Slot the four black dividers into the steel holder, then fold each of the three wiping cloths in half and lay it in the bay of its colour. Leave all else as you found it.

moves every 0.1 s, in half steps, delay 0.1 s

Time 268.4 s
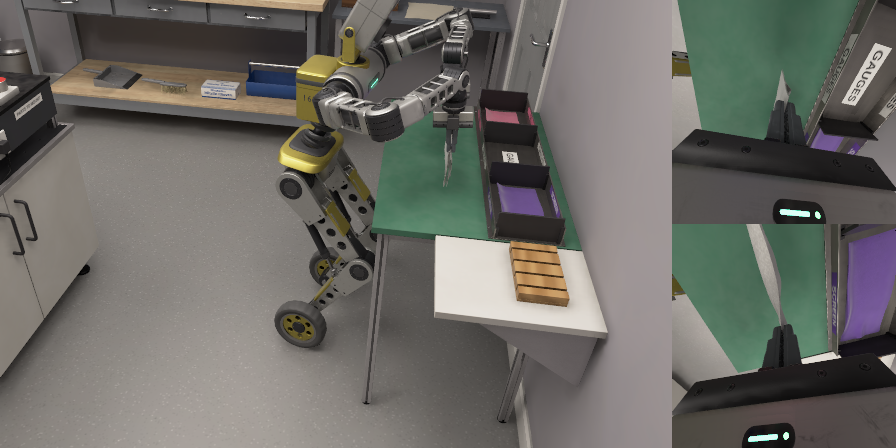C536 R591713645510600498599490486002e534668592 L597713694511599498599489487003e607658762

R551492596499500489500 L551492596500500492500
R553494595499500489500 L553492595501500490500e475512601
R561494589499500487500 L559492590499500487500
R580496567497498481500e550486563 L579496569499500481500
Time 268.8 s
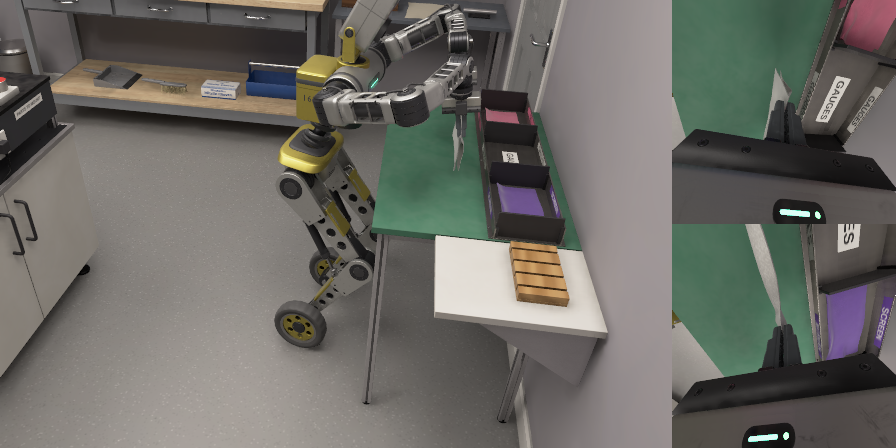C536 R602712666517598497598483486002e551664606 L609711715518598498597482487003e604661786

R596498542496498474500e538492553 L598498543498500475500
R610500513498500470500 L608500512497500472500
R616500491496500468500 L614500493496500470500
R617500479496500468500 L616502483496500468500e512508485
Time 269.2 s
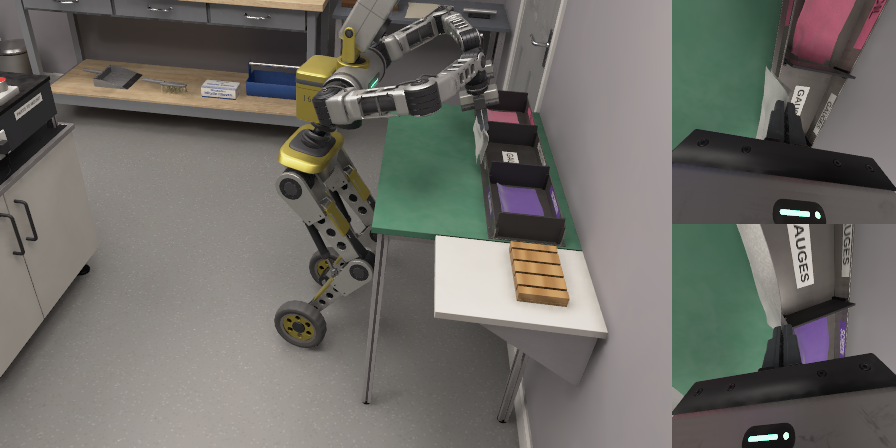C536 R623711674535594495593465487002e560663618 L630711723535594495593465487003e600666797

R615502479494500467500 L615502481496500468500e513506481
R611506478494500467500 L613504480496500470500e514508479
R607510479495500472500 L607508481495500472500
R590516480496500476500 L590516482496500476500
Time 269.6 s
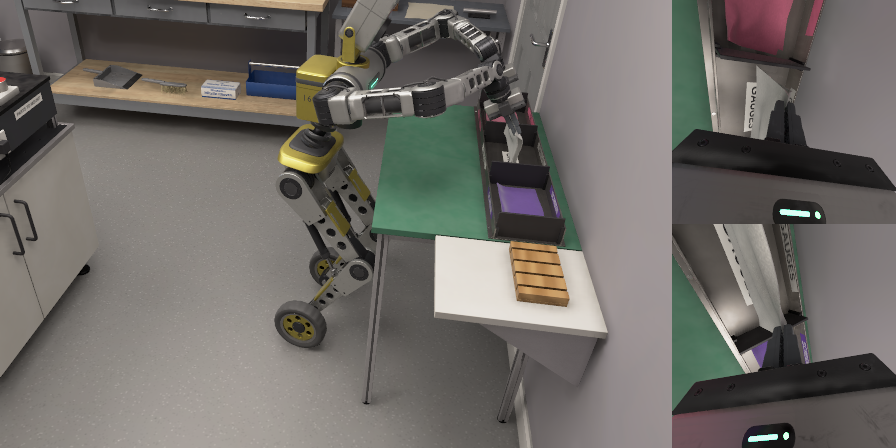C536 R648712670555583492582444488002e565666624 L655712720555583493583445488003e603668793

R573524484496500482500 L572524486496500482500
R562532485497500487500 L561532487497500487500
R553538487499500489500 L553538487499500489500
R527544491 L527544491498500493500
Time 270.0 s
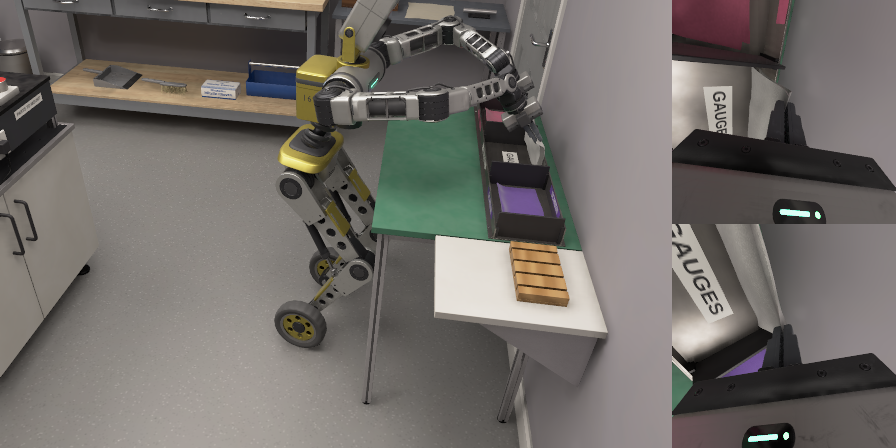C536 R664718668564576491575435489002e569673630 L670718718564576492575435489003e606672789

R502546494 L499546496
R480542499501500504500 L477542502499500504500e498506508
R465542501502500509500 L466540503502500509500e498504508
R458540503501500511500 L460538504501500511500e498508508
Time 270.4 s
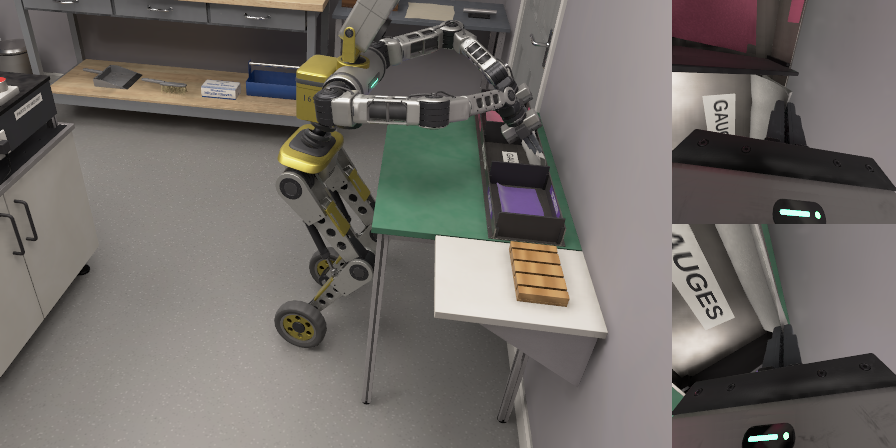C536 R663727668564576491576435489002e570678630 L669727718564576492576435490003e607676788

R457538505501500513500 L457540505501500513500
R459538508501500513500 L457538507503500513500
R457536505501500513500 L457536507503500511500
R457536505501500511500 L459534506501500511500
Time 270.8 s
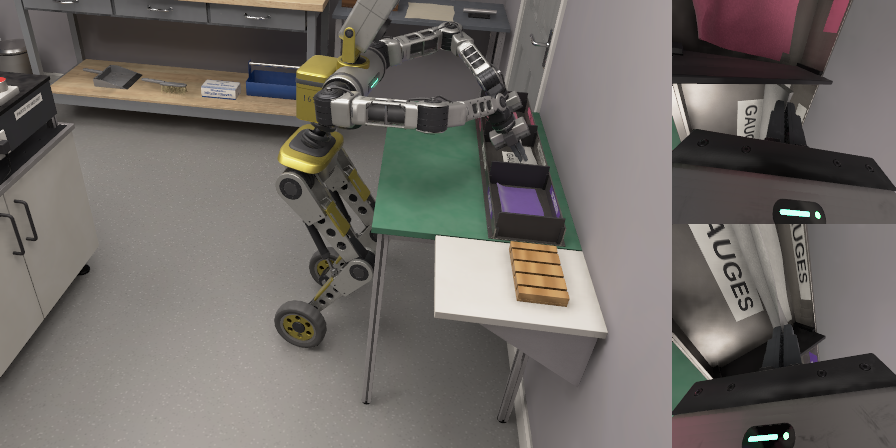C536 R654736669557582492581442489002e569680627 L660735719557582493581442489003e606678790

R459534506501500511500 L459532506501500511500
R460532504501500511500 L459532506501500511500
R459530506501500511500 L459532506501500511500
R463530507502500509500 L463530507501500511500
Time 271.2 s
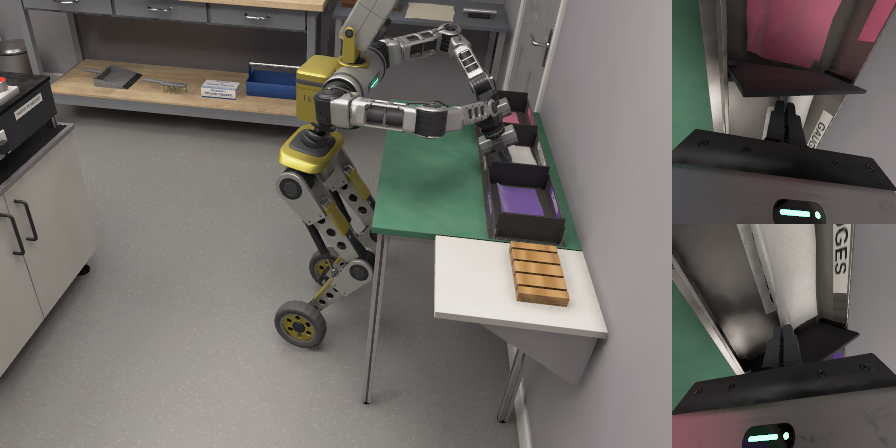C536 R644743670551586493585449488002e568681623 L651743720551586493585449488003e606680792

R470526504502500509500 L467526506502500509500
R481514501 L481516503
R494504500
hold
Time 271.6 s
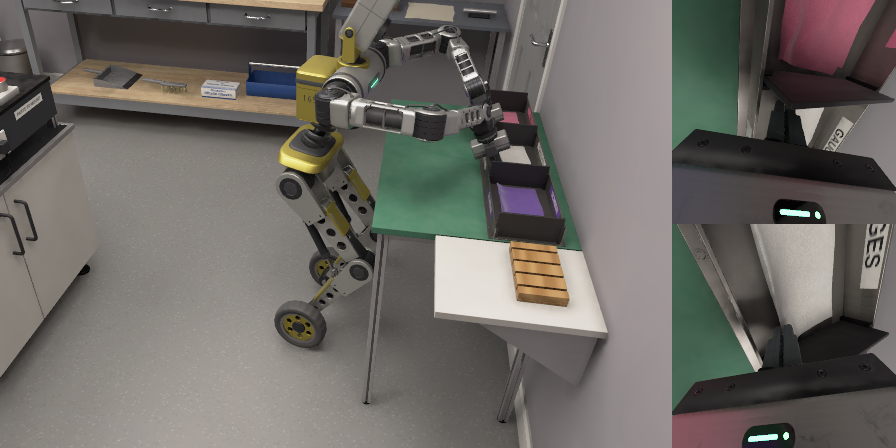C536 R639747671547588494587453488002e567683621 L645747721547588494587453488003e606682793

hold
R500500500500500500518 L502498501500500500517
hold
L500500500
hold
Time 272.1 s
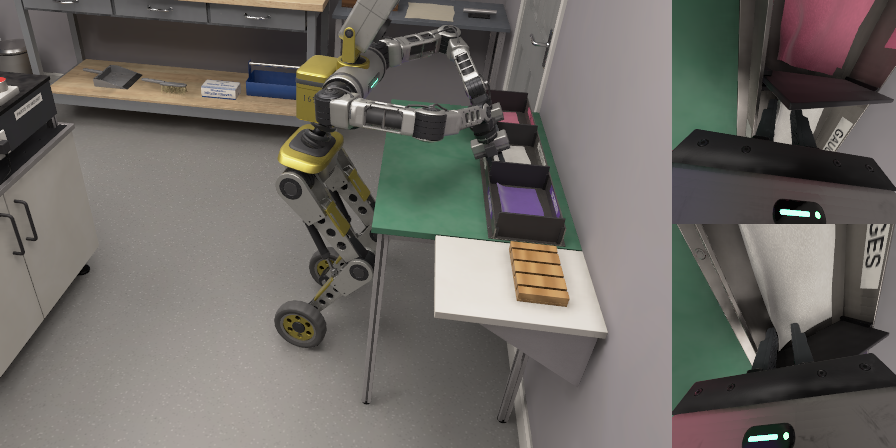C536 R639747671547588494587453488020e567683622 L646747721547588494587453488020e606682793

R500498500 L498498499
R491484502 L492484500
R482468504 L483468502e495478505
R476456504499500502500e490466491 L476456504499500502500e493474511
R472450503501500504504 L472450505500500506504
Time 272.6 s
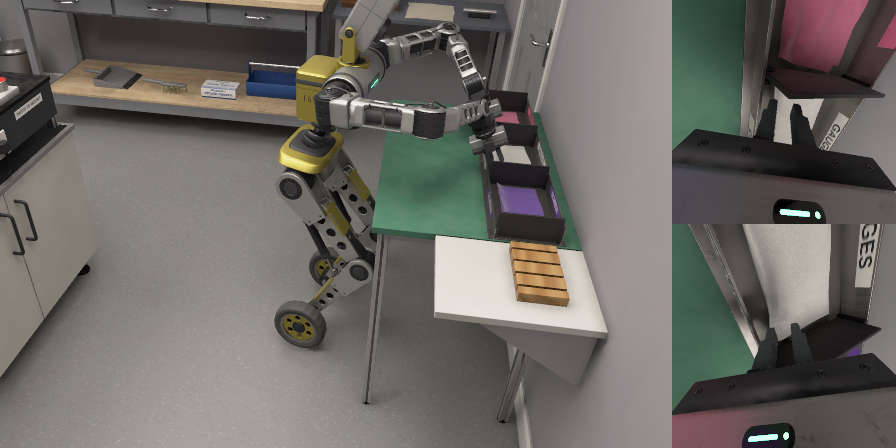C536 R636743671546588494587453488020e566681620 L643742721547588494588453488020e605680794

R463440507503500513500 L462442504503500513500
R452434508504500524506 L453434506505500522507
R442426507504500530500 L444426508504500530500
R433426509504500532516 L435426510504500532515
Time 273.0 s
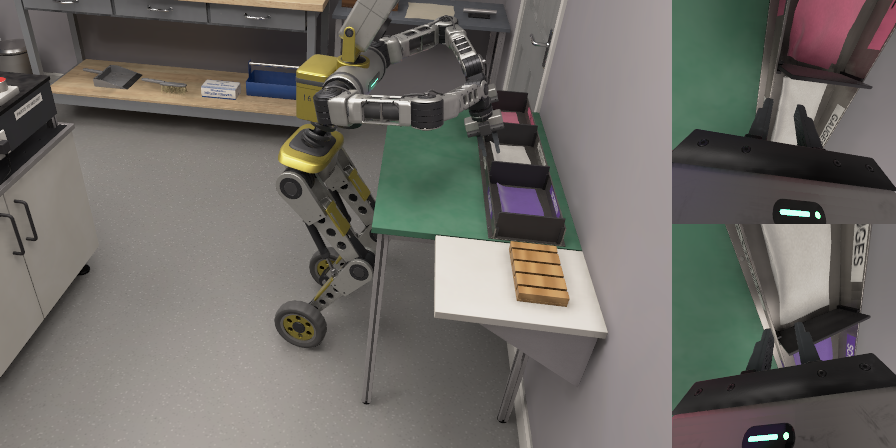C536 R627729673535593495593464487030e564673619 L634729722535593496593464487031e603674796

R422436512504500530500 L421438510504500530500
R412452514504500526518 L410452513505500526519e488472505
R403464516502500523500 L403464514505500522500e487476509
R399472515503500519518 L399472515503500519517e487482511
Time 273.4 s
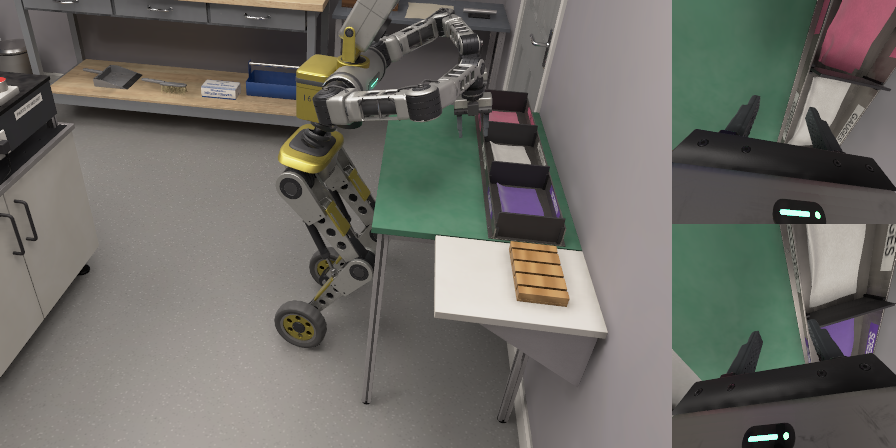C536 R610716675516599498598484486064e561666617 L616716725516599498598484487065e601668797

R401476515504500518500 L401476515503500519500
R405478514502500517507 L406478512502498517508
R425482511502500515500 L425482511503498513500
R448488507501500511500 L448488509501500511500
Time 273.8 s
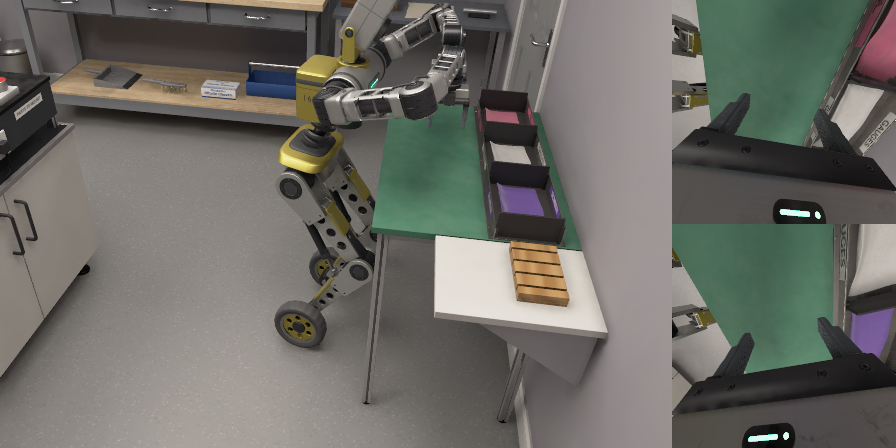C536 R589711678504600500599496487090e557662613 L595711727504600500599496487090e598665799

R474496504 L474494504
hold
hold
R500500500
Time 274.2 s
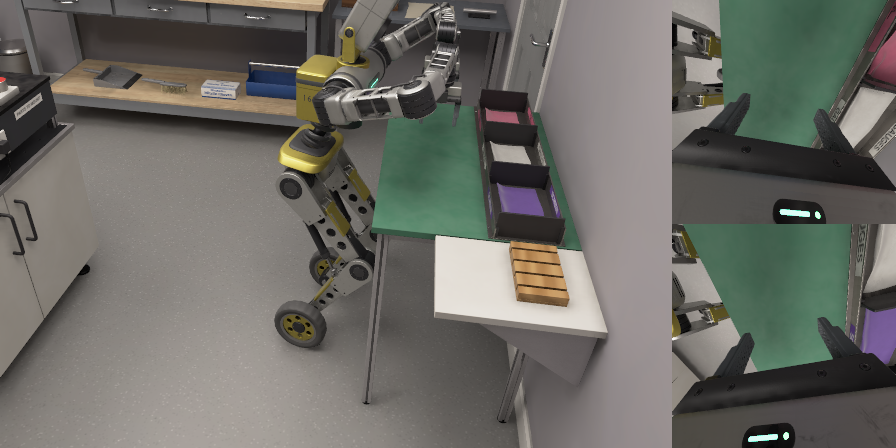C536 R584710679501600500599499487090e556661612 L591710728500600500599500487090e598664800

hold
hold
hold
hold
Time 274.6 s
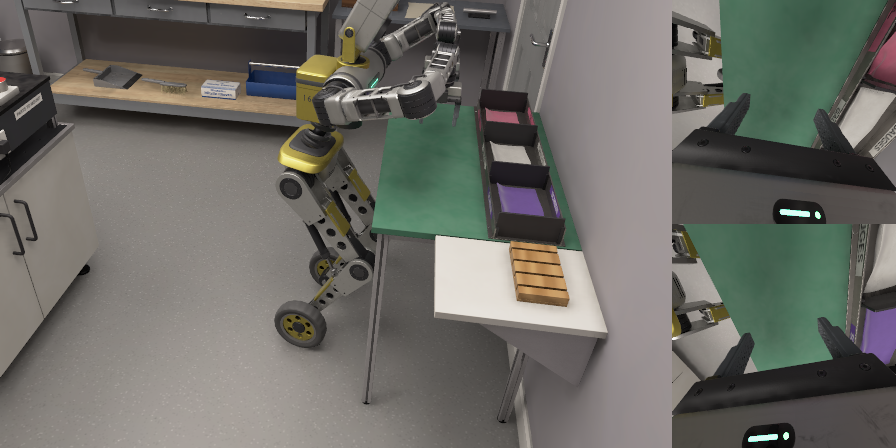C536 R584710679500600500599500487090e556661612 L591710728500600500599500487090e598664800

hold
hold
hold
hold
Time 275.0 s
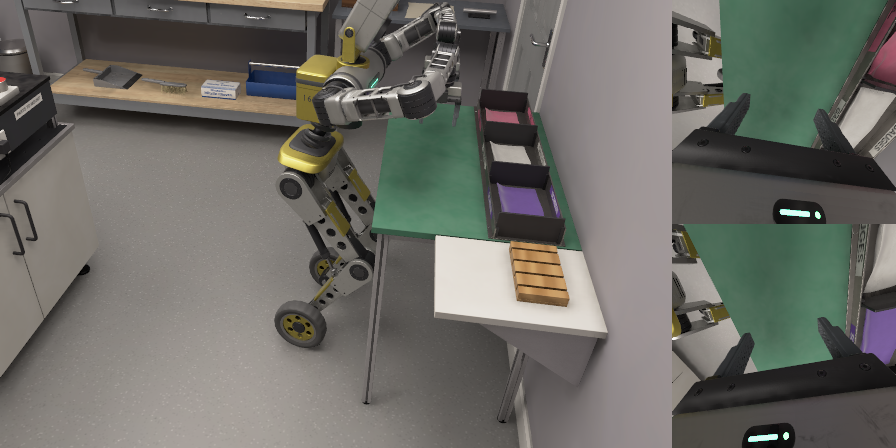C536 R584710679500600500599500487090e556661612 L591710728500600500599500487090e598664800

done
